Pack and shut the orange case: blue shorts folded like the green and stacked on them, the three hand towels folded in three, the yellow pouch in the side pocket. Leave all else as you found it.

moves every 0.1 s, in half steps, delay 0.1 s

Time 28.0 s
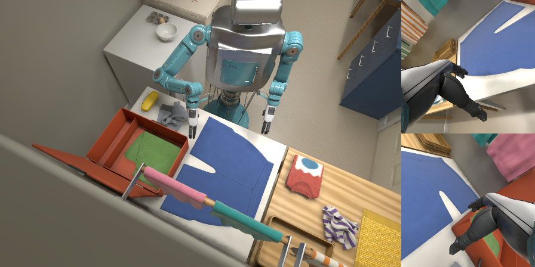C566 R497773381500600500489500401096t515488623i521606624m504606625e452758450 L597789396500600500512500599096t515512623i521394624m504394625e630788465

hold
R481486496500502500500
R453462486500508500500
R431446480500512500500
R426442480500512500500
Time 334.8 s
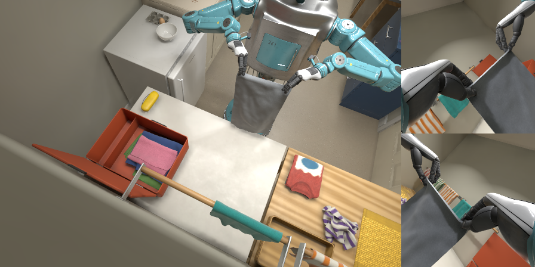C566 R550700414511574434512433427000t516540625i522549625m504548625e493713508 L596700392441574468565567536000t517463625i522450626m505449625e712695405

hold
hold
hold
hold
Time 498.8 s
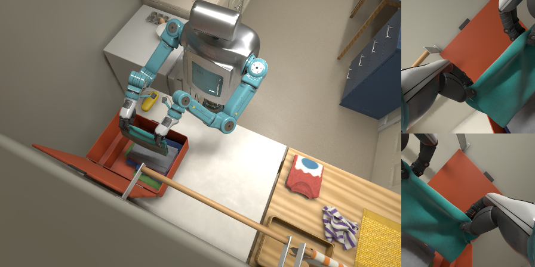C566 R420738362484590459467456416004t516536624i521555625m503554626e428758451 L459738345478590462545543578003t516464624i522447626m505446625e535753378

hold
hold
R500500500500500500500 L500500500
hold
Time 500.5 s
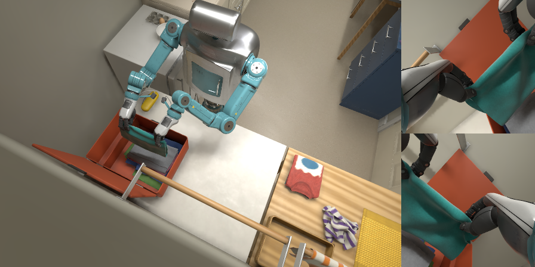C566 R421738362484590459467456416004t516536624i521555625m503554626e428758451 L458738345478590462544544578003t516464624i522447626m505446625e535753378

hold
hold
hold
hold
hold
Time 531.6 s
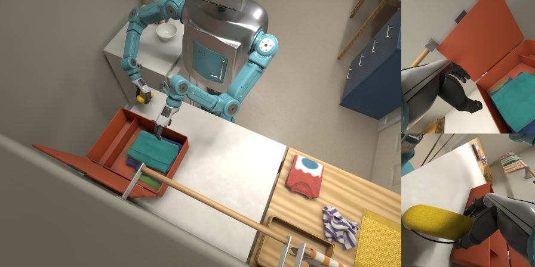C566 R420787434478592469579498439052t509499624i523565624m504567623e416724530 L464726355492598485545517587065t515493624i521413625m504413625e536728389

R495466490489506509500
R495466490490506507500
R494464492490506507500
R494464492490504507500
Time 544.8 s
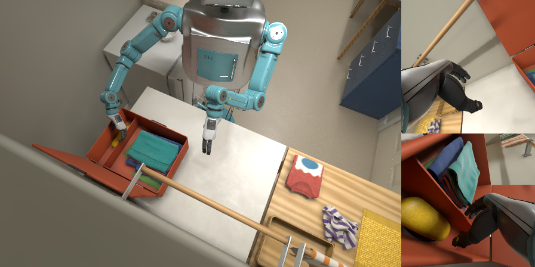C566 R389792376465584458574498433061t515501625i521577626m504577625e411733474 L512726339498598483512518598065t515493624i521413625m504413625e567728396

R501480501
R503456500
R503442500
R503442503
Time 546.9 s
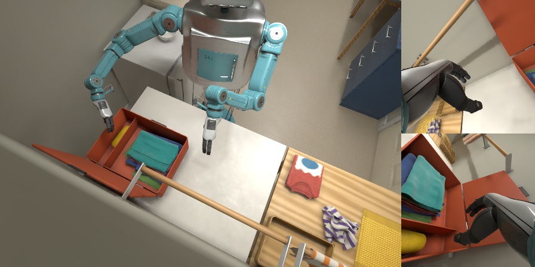C566 R386760376489590458552469420062t516508625i521585626m504585625e403721480 L512726339498598483512517598065t515493624i521413625m504413625e567728396

R484470499493518469500
R486472500495516468500
R486472500495516468500
R484470499496518469500
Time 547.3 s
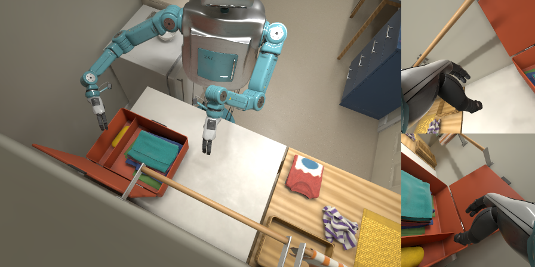C566 R383753376504589454533456417062t516508625i521585626m504585625e403722480 L512726339498598483512518598065t515493624i521413625m504413625e567728396

R484472499496518469500
R484470499493518469500
R486472500493518469500
R486472500495518468500
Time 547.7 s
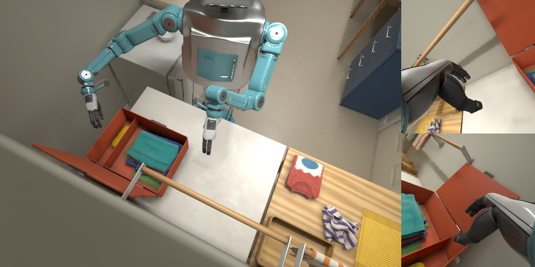C566 R381747376518585450511447416062t516508625i521585626m504585625e403722480 L512726339498598483512517598065t515493624i521413625m504413625e567728396

R481474496495518468500
R480478492495516470500
R480478489495516470500e498496493
R481478488496518469500
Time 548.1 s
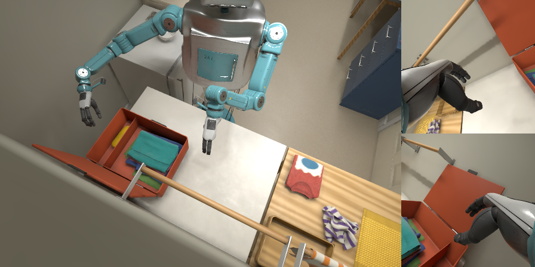C566 R377742374530577444489444418062t516508625i521585626m504585625e403722479 L512726339498598483512517598065t515493624i521413625m504413625e567728396

R483478489495518468500
R481478491493518469500
R481480491495516470500
R480480489495516470500
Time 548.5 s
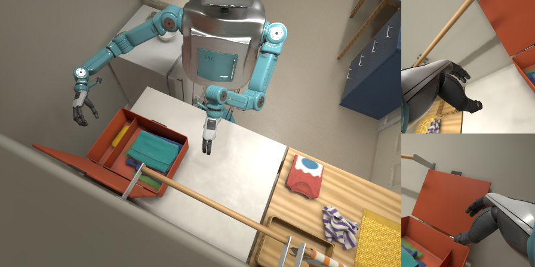C566 R374737372539567437467447422062t516508625i521585626m504585625e403722478 L512726339498598483512518598065t515493624i521413625m504413625e567728396

R483480489496518469500
R483478489495518468500
R483478489495518470500
R483478489495518470500
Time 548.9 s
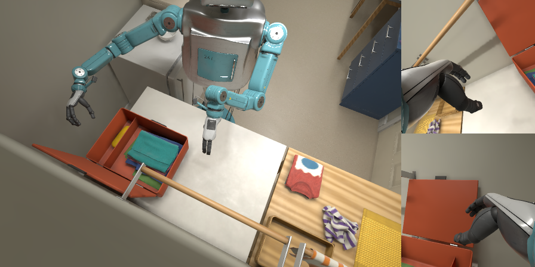C566 R370732369544555430446454430062t516508625i521585626m504585625e403722477 L512726339498598483512518598065t515493624i521413625m504413625e567728396

R481480491495518470500
R481480491493516469500
R483478489493516469500
R484478488496518469500
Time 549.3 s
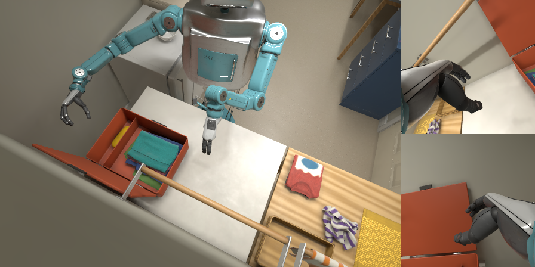C566 R366727367546542422429465439062t516508625i521585626m504585625e403721477 L512726339498598483512518598065t515493624i521413625m504413625e567728396

R484480485495518470500
R482482481493516472500e493482490
R481484477495516473500e492480485
R481482477496516472500
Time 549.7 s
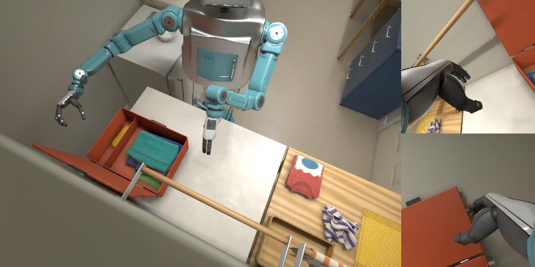C566 R363723363544530415416480449062t516508625i521585626m504585625e401717476 L512726339498598483512518598065t515493624i521413625m504413625e567728396

R484482476496516472500
R482482475496516472500
R481482477495516473500
R482482478495516473500
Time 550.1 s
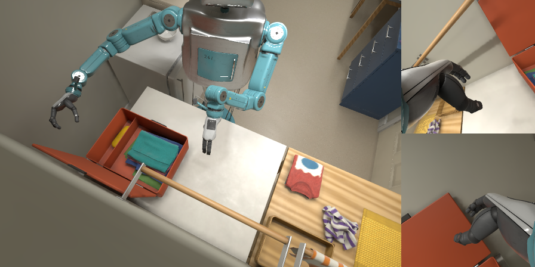C566 R359718358539518410409496459062t516508625i521585626m504585625e400713472 L512726339498598483511518598065t515493624i521413625m504413625e568728396

R484482476496516472500
R484482476496516472500
R484482476496516472500
R482484478496514475500
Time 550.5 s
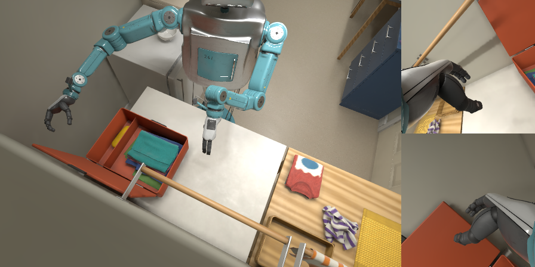C566 R356714352532508406406514469062t516508625i521585626m504585625e398704468 L512726339498598483511518598065t515493624i521413625m504413625e568728396

R487490488497510483500
hold
hold
R500502500
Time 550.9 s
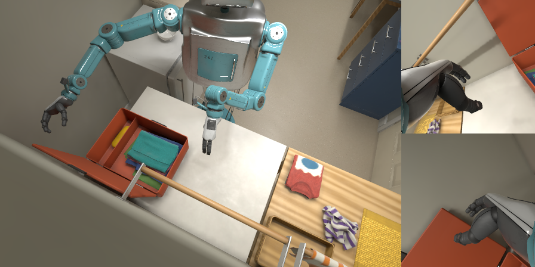C566 R354713351528505404406520473062t516508625i521585626m504585625e397700466 L512726339498598483512518598065t515493624i521413625m504413625e567728396

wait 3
R499500501 B500500501
R497500506 B500500502
R495500509 B500500503
R492500512500502500500 B500500504
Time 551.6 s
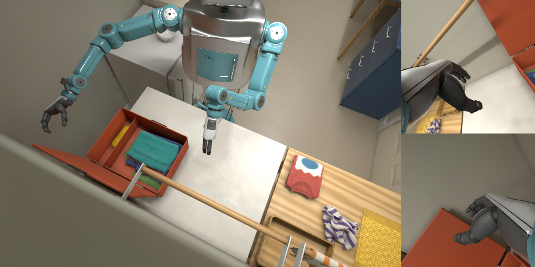C566 R354713351529505404406520473062t516508625i521585626m504585625e397700466 L512726339498598483511517598065t515493624i521413625m504413625e568728397

R491500513 B500500505
R489500515500502500500 B500500506
R489500517500504500500 B500500507
R487500520 B500500507
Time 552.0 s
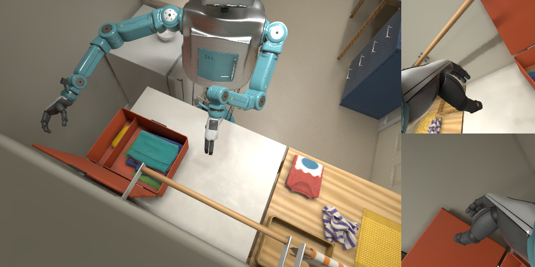C566 R354713351529505404406520473062t516508625i521585626m504585625e397699466 L514726339498598483510517598065t515493624i521413625m504413625e569728397

R485498522500504500500 B500500508
R484502523 B500500509
R482500525500504500500 B500500510
R483502527500504500500 B500500510
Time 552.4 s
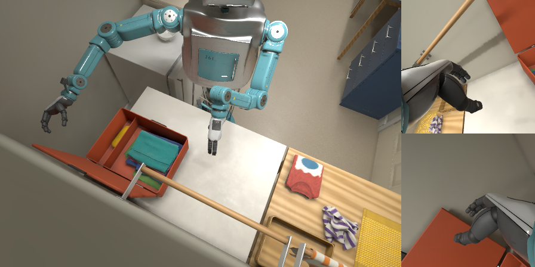C566 R354713351529505404406520473062t516508625i521585626m504585625e396699466 L518726338498598483507517598065t515493624i521413625m504413625e571728398

R481498529500504500500 B500500510
R481500529500504500500 B500500511
R481500529500506500500 B500500512
R480500530500506500500 B500500512
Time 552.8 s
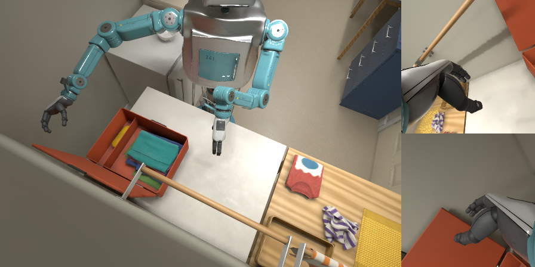C566 R354713351529505404406520473062t516508625i521585626m504585625e396698467 L523726338499598483504517598065t515493624i521413625m504413625e574728400

R480500530500504500500 B500500511
R478500532500504500500 B500500511
R477500530500504500500e499504521 B500500512
R478500529500504500500e499504521 B500500512
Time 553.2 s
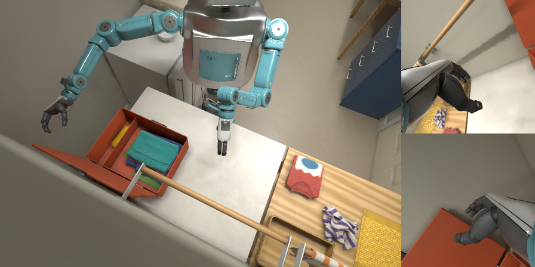C566 R353713351528505404406520473062t516508625i521585626m504585625e396697467 L527726338500598483500517598065t515493624i521413625m504413625e577728401

R481502529500504500500e498504520 B500500511
R481500529500504500500 B500500511
R481500529500504500500 B500500510
R481498526500504500500 B500500510
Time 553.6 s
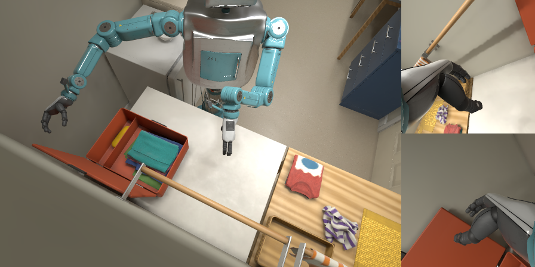C566 R354713351529505404406520473062t516508625i521585626m504585625e396697467 L532726338500598483497517598065t515493624i521413625m504413625e579728403

R484500523500504500500 B500500509
R485500522500504500500 B500500509
R487500520500504500500 B500500508
R487500520 B500500508
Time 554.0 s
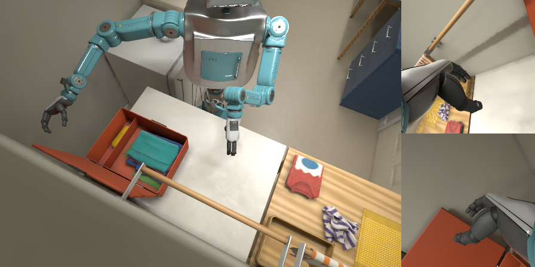C566 R354713351529505404406520473062t516508625i521585626m504585625e396697467 L536726338501598483494517598065t515493624i521413625m504413625e581728404

R486500517499504499500 B500500507
R489502515 B500500506
R492498512500502500500 B500500504
R493500510 B500500503
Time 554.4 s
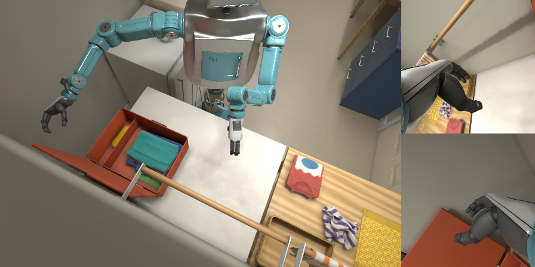C566 R354713351529505404406521473062t516508625i521585626m504585625e396697466 L539726338501598483492517598065t515493624i521413625m504413625e583728405

R496500507 B500500503
hold
R499502501
R499500501
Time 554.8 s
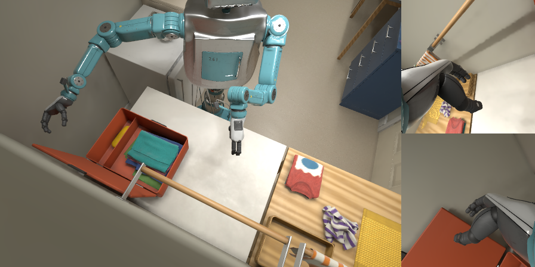C566 R354713351529505404406520473062t516508625i521585626m504585625e396698466 L540726338501598483492517598065t515493624i521413625m504413625e583728405

hold
hold
hold
R497506489
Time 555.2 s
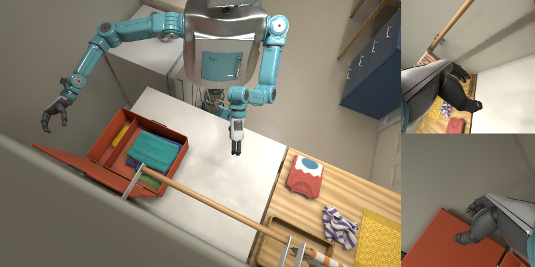C566 R354713351529505404406520473062t516508625i521585626m504585625e396698467 L540726338501598483492518598065t515493624i521413625m504413625e583728405

R492510476
R489514468
R490516464
R490516461500502500500
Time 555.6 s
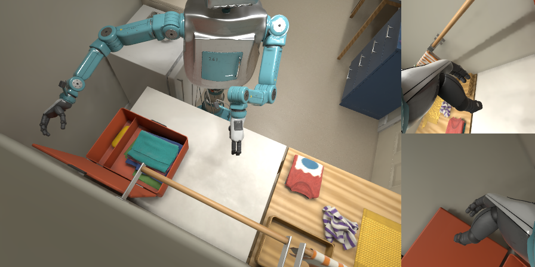C566 R352715346529505404406521472062t516508625i521585626m504585625e398704459 L540726338501598483492518598065t515493624i521413625m504413625e583728405

R490514461
R492512462
R495510465
R496508466
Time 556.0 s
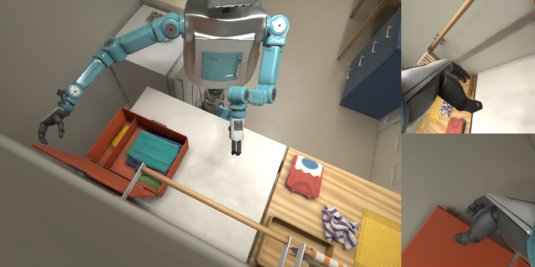C566 R350718338528505404406520473062t516508625i521585626m504585625e402710448 L540726338501598483492518598065t515493624i521413625m504413625e583728405

R497508468
R503506470
R516502477
R528500482
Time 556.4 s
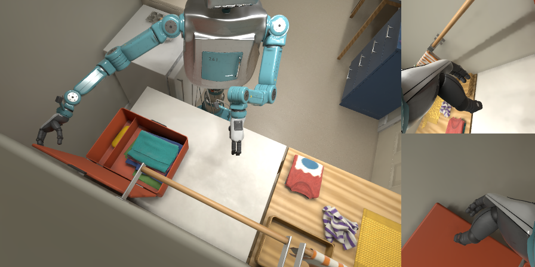C566 R351719331528505404406520473062t516508625i521585626m504585625e405712441 L540726338501598483492518598065t515493624i521413625m504413625e583728405

R533500485
R533500485
R528500488
R522500491
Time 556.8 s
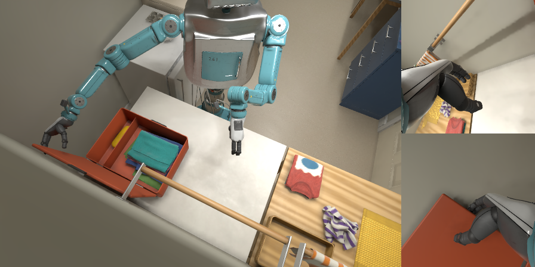C566 R357719328528505404406520474063t516508625i521587626m504585625e403708443 L540726338501598483492518598065t515493624i521413625m504413625e583728405

R521500492
R517500494i500497500
hold
Ri499496500
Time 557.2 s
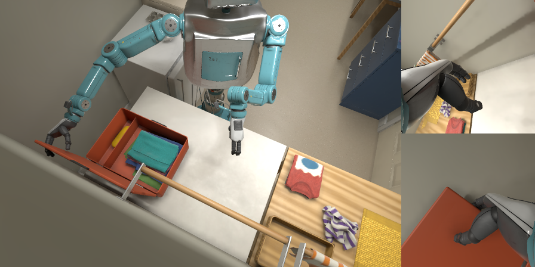C566 R360719327529505404406520473063t516508625i522587625m504585625e402706443 L540726338501598483492518598065t515493624i521413625m504413625e583728405

hold
Ri499496500
hold
Ri500495500
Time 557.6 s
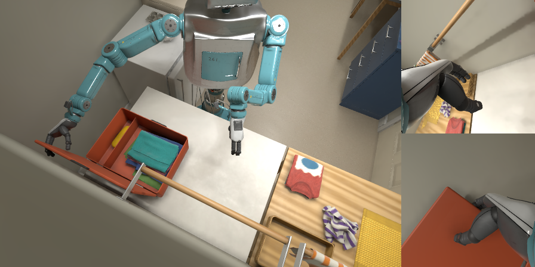C566 R360719327528505404406520473063t516509625i521587625m504585625e402707443 L540726338501598483492517598065t515493624i521413625m504413625e583728405

R504498501499500504500t500504500i500498500m500495500
R504496507498498511500i500499500
R505496513496496519500m500495500
R503492517495496523500t499504500m500495500
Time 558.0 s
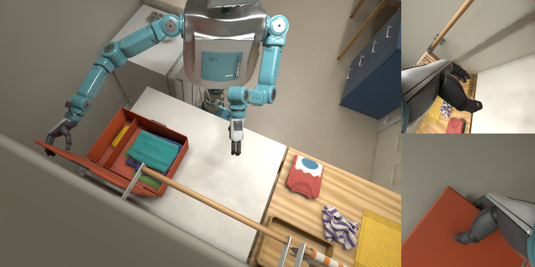C566 R361720328529506405405516472059t516511625i521589625m504581625e402706445 L539726338501598483492517598065t515493624i521413625m504413625e583728405

R502490521497496524500i500497501
R501492520497496524500t500503500
R502492516495498520500i501495501
Rt501510498i501489500m500497499
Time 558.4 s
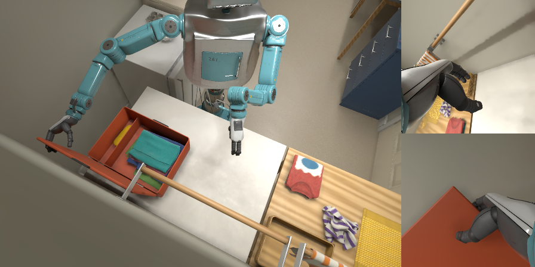C566 R361719332531508405405500469054t515515625i520591625m504577625e400705449 L540726338501598483492517598065t515493624i521413625m504413625e583728405

R500494503499500504500t501520496i500481499m500494498
Rt502527493i500477498m500491497
Rt501517496i500484499m500495499
Rt499484503i501498501m500506502
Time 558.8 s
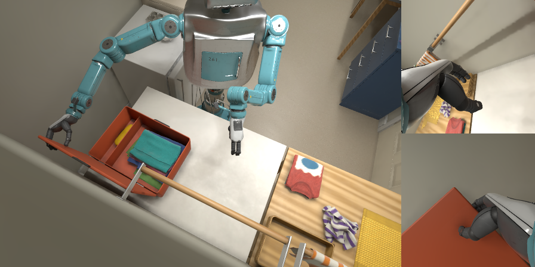C566 R361719333531508405405498468026t516533621i520577624m504570623e400705449 L539726338501598483492517598065t515493624i521413625m504413625e583728405

Rt499479503i502499501
Rt498476503
Rt499491501
R501496499500502500500t500497500i501499501m500503500e503512500
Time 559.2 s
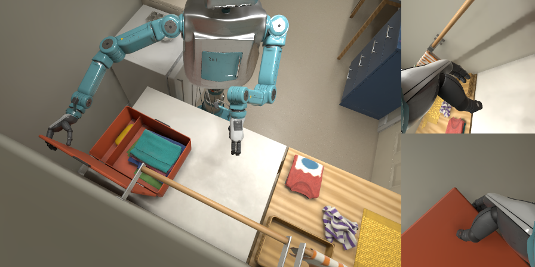C566 R361719333532508405405498468051t515513624i521580625m504577625e400705449 L540726338501598483492517598065t515493624i521413625m504413625e583728405

R494498500500504497500t501500500i501501501m500505500e504518498
R489500500500506494500m500504500e507520498
R483502501500508492500t500499500
R482504502500510492500i499500499
